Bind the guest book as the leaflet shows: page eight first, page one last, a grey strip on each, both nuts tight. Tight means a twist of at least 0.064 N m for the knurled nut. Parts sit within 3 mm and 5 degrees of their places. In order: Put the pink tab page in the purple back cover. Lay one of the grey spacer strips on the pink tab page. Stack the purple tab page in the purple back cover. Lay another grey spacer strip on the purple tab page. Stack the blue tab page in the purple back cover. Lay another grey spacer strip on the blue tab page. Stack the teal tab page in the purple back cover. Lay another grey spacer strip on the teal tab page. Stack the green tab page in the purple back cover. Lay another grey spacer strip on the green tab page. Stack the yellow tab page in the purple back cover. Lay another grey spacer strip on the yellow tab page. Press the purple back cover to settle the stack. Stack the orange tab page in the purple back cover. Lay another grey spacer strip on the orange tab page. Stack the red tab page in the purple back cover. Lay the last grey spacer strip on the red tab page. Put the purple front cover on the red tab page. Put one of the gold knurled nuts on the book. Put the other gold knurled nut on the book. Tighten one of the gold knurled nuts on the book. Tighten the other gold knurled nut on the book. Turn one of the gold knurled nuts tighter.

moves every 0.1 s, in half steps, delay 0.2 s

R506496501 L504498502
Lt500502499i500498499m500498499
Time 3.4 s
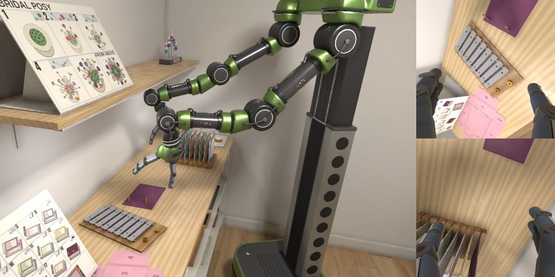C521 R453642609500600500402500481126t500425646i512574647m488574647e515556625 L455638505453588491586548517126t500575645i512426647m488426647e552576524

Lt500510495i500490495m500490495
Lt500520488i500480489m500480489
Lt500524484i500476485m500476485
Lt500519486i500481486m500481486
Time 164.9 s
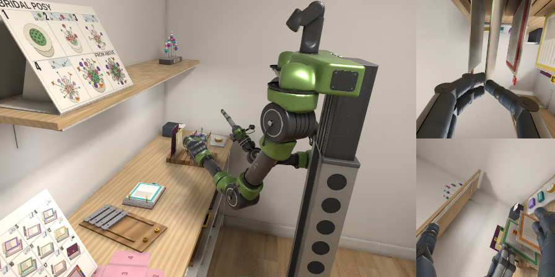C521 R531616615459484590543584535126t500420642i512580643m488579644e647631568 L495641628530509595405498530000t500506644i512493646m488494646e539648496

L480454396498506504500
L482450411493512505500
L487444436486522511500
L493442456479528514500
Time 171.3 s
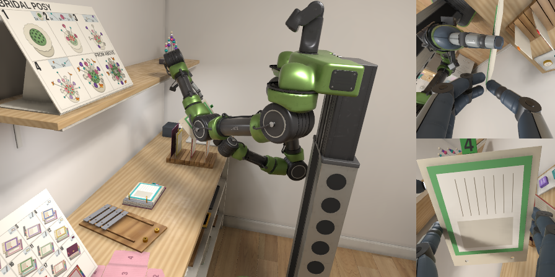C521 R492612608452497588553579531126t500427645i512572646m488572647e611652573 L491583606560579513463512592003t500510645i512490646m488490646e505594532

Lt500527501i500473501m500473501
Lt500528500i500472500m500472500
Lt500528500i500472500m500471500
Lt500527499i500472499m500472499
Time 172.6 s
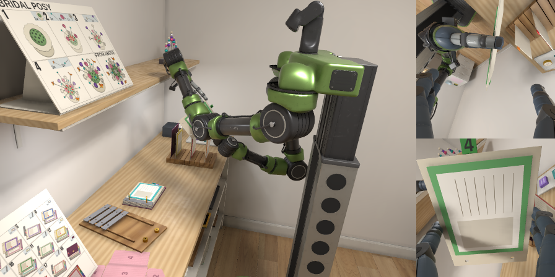C521 R492612608452497588553579531126t500427645i512572646m488572647e611652573 L491583606560579513463513592126t500579643i512423645m488423644e504594532

R448566456463494480500 L443506404504458511500
R444570452460494478500 L443514398503454513500
R444568452457494474500t500507502m500492502 L444518396503452513500
R444566452457494474500 L449522396501452512500
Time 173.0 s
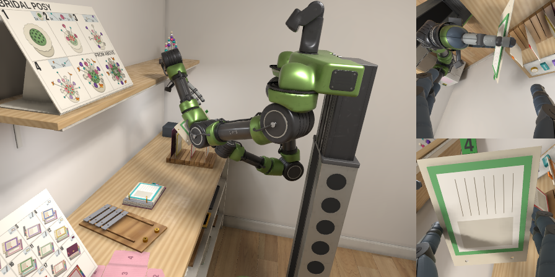C521 R486620604450513586558579521126t500427645i512572646m488572647e604654574 L483583596553581524448510585126t500579643i512423644m488423644e502601526

R444564452458492472500 L448524398502452510500
R445564453458492472500 L448528398500454509500
R445562453458494472500 L445530399500452509500
R445560453458494472500 L446534397498452508500
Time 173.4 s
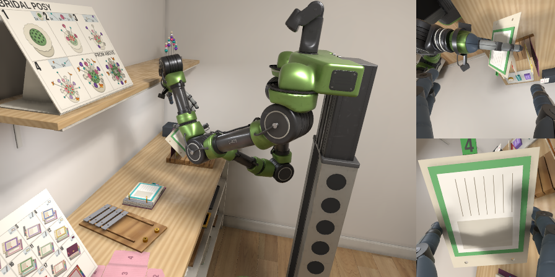C521 R476632596452541577569573504126t500426645i512572646m488572647e592656573 L473587579539584539425504566126t500579643i512423644m488423644e500612515

R445558453460494473500 L444538396498452508500
R447556454460494473500 L447544395495452506500
R449556455460494473500 L446552397492452503500
R449554455458492472500 L450560399489452499500
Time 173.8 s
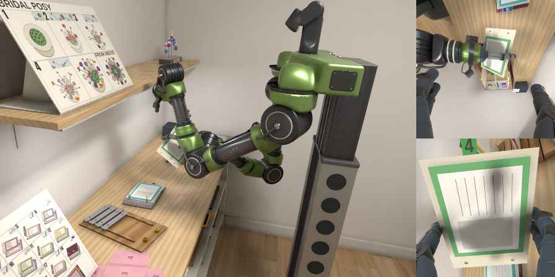C521 R466644588458565563580560491126t500426645i512572646m488571647e579656569 L463593562522585547410500543126t500579643i512423644m488423644e500621505

R449552455458492472500 L452566403488452496500
R448552456459494471500 L456572409487454494500
R449550455461494471500 L459576417487454494500
R447550454461494471500 L460582424486454493500
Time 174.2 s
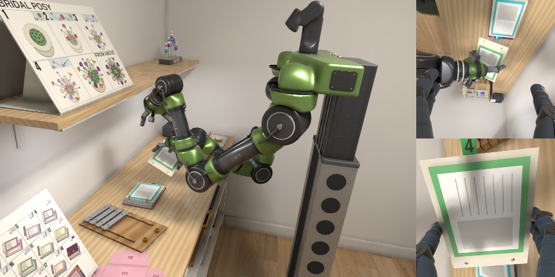C521 R458654580468584543588543482126t500426645i512572646m488571647e566655567 L454603545508587548401501516126t500579643i512423644m488423644e502629495

R447550454461492471500 L459584430484454492500
R448548456461492471500 L458586437484454492500
R450548457462492472500 L458588441484454492500
R458540463468494475500 L457592443484454492500
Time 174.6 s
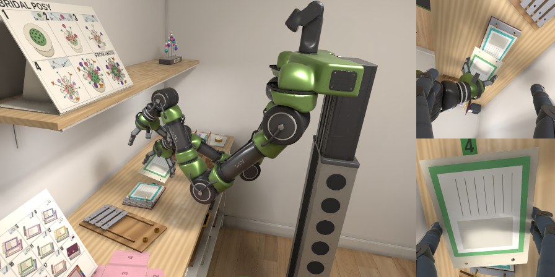C521 R449663571483596522595522477126t500426645i512572646m488571647e552651566 L446616531500591542401506488126t500579643i512423644m488423644e507636488

R466532470474496480500 L458594446482454491500
R480518481484496488500 L457594447482454491500
R492508489 L456596449482454491500
L455596451483454494500
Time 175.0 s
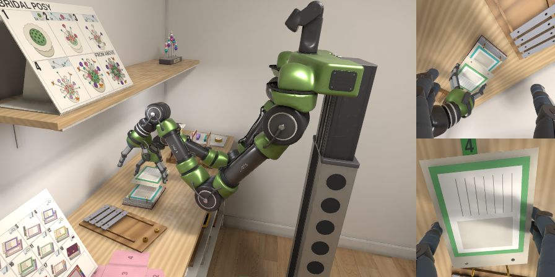C521 R441671564498600502598502479126t500426645i512571646m488571647e540646566 L438632521495594533408509462126t500579643i512423644m488423644e512640485

L455596451483454494500
L455598451483454494500
R502498501 L455598451483454494500
L455598451483454494500
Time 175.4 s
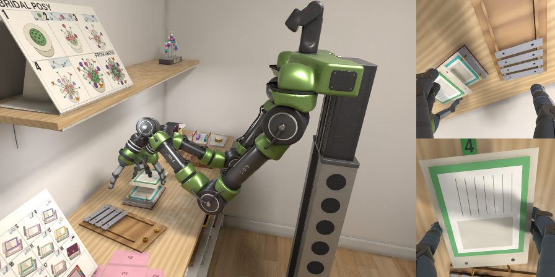C521 R440672563501600498598499480126t500426645i512571646m488571647e538645567 L430649513493597522422508438126t500579643i512423644m488423644e513642483

L458594450483456494500
L466582456485462495500
L473566464487470496500
L484540479492480498500
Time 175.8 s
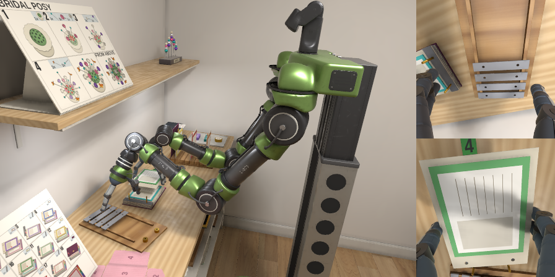C521 R440672563500600498598499480126t500426645i512571646m488571647e538645567 L422666504493599510442504419126t500579643i512423644m488423644e511641482

hold
hold
hold
hold
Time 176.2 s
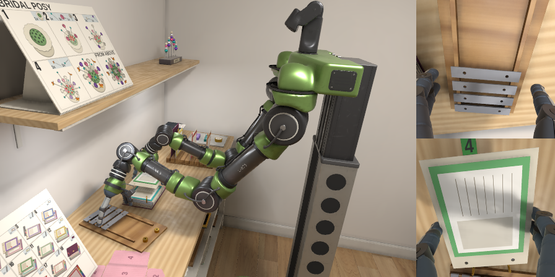C521 R440672563500600498598499480126t500426645i512571646m488571647e538645567 L418675499494600503454500411126t500579643i512423644m488423644e508639482

hold
R502500501 L502498501
R501500503 L501498503
hold
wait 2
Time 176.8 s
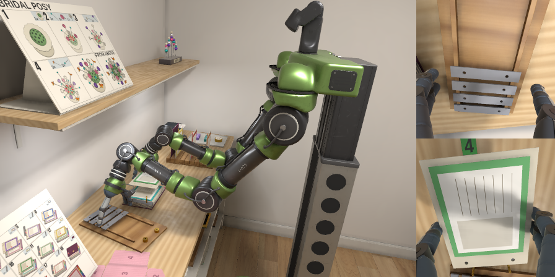C521 R440672563500600498598499480126t500426645i512571646m488571647e538645567 L418675499494600503455500411126t500579643i512423644m488423644e508639482

R498496477
R495496453502502501500
R491496433503502499500
R490498430
R491504442503500499500
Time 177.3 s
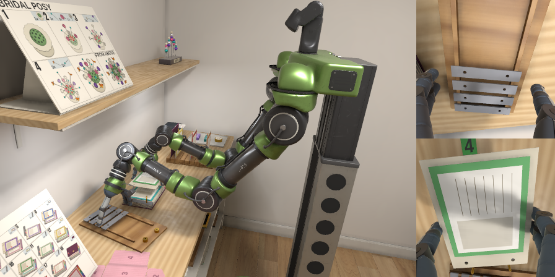C521 R439672561500600499598499480126t500426645i512571646m488571647e538645566 L418675500494600503455500411126t500579643i512423644m488423644e508639482

R495510457
R498508477502500501500
hold
hold
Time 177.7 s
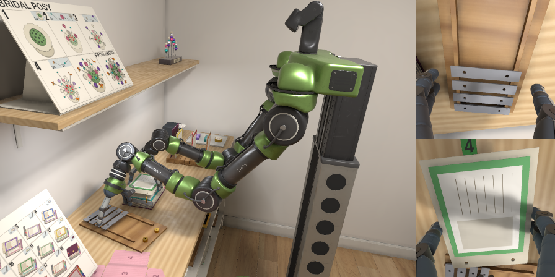C521 R437673550501600500598499479126t500426645i512571646m488571647e535643561 L418675499494600503455500411126t500579643i512423644m488423644e508639482

hold
R503502499
R501506498500498500500
R501510498
R502510501
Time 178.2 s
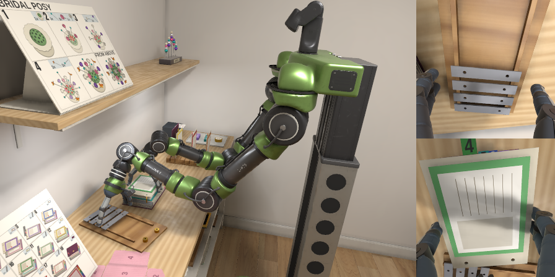C521 R437674549501600501598500479126t500426645i512571646m488571647e536643561 L418675499494600503455500411126t500579643i512423644m488423644e508639482

R502510501
R502510501
R502508501
hold
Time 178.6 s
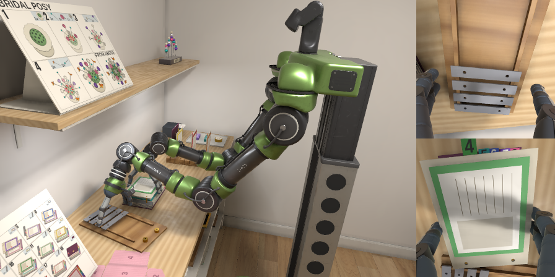C521 R437676549501600501598499480126t500426645i512571646m488571647e536644561 L418675499494600503455500411126t500579643i512423644m488423644e508639482

hold
hold
R503510499 L503512499
R503522499 L504526497497500501500
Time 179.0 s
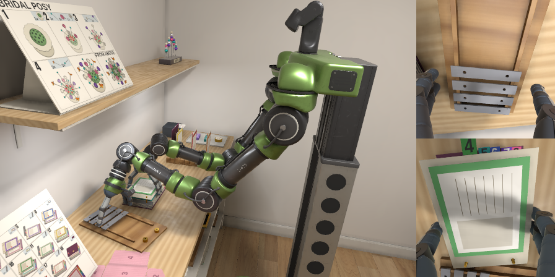C521 R437677549501600501598499480126t500426645i512571646m488571647e536644561 L418675499494600503455500411126t500579643i512423644m488423644e508639482

R503530499 L505534498
R502530501 L505532498
R502520501 L503526499
L503522499
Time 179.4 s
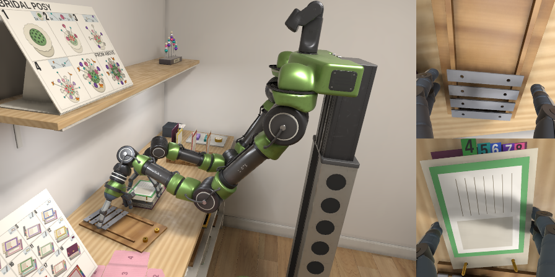C521 R437681549501600501598499480126t500426645i512571646m488571647e537644561 L419679499494600502455499411126t500579643i512423644m488423644e509639482

L502514501
hold
hold
hold
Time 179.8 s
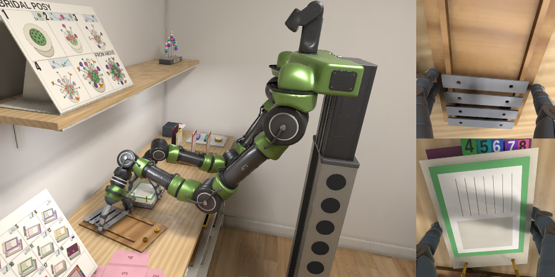C521 R437683549501600501598499480126t500426645i512571646m488571647e537645561 L419682499494600502455499411126t500579643i512423644m488423644e510640482

Rt500506502i500496502m500495502 Lt500495502i500503502m500502502
Rt500502501i500499501m500498501 Lt500494502i500510502m500510502
Rt500499500i500501500m500501500 L503498499
Rt500498500i500502500m500502500 Lt500494501i500505501m500504501
Rt500497499i500503499m500503499 Lt500496502m500500501
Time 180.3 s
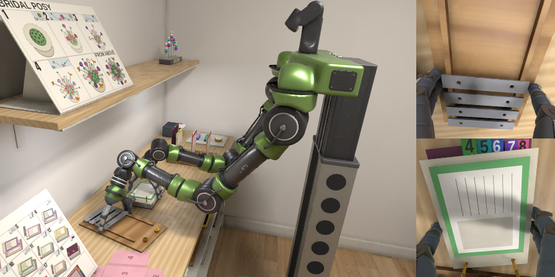C521 R437683549501600501598499480126t500426645i512573646m488572646e537645561 L419683499494600502455499411126t500575645i512428646m488428646e510640482

Rt500496499i500504499m500504499 Lt500493503i500503502m500503502
Rt500495497i500505497m500505497 Lt500491503i500509503m500509503
Rt500496499 Lm500508502
Rt500498499
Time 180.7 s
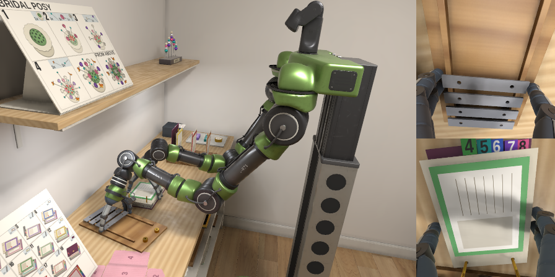C521 R437683549501600501598499480126t500421643i512576646m488576646e537645561 L419682499494600502455499411126t500573646i512429646m488429647e510640482

hold
R503494499t500501500m500501500
R503468499
R504440502502500501500
R513420511506502505500
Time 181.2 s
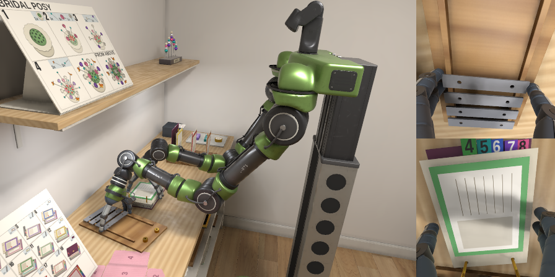C521 R437683549501600501598499480126t500419642i512579643m488579643e537645561 L419682499494600502455499411126t500573645i512429647m488430647e510640482

R530418524511502510500
R555432543517504520500
R575446560525504526500 L502494501
R591458570530504530500 L502476501
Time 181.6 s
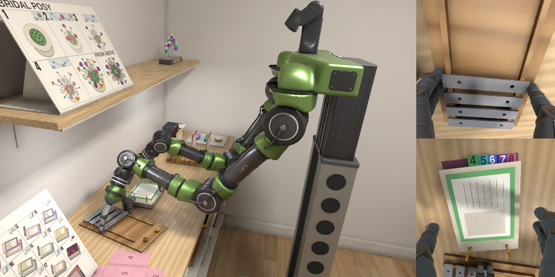C521 R439672551498600503598503479126t500419642i512579643m488580643e537645561 L419682499494600502455499411126t500573645i512429646m488430647e510640482

R595462574533506532500 L502454501
R597464575533506532500 L504446506502508501500
R596464572536508531500 L506450514503518499500
R593462569536508531500 L510462525504530496500
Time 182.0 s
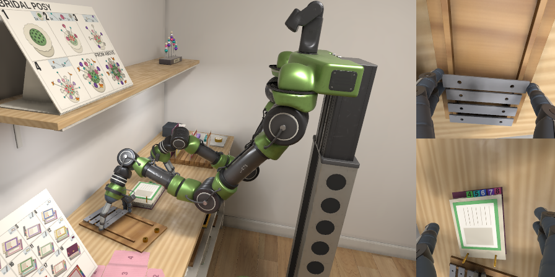C521 R452663561482597518595522479126t500419642i512579643m488580643e554652564 L419680499494600502455499411126t500573645i512430647m488430647e510639482

R589462564537508529500 L513470533504540496500
R587460563537508529500 L514476538506546496500
R584458560536508527500 L518480540506548496500
R583456557536510527500 L518480540506550496500
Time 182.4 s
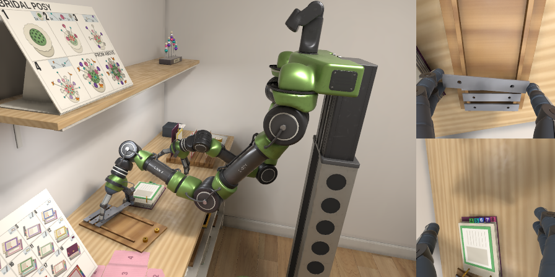C521 R467657574466586538588543481126t500419642i512579643m488580643e576656569 L420672503496600505442502418126t500573645i512430647m488430647e510639483

R582454554539510526500 L518480540505550498500
R582454554539510526500 L518482540504550500500
R582452554539510526500 L520484541503548499500
R584450555539510526500 L522488542502548501500
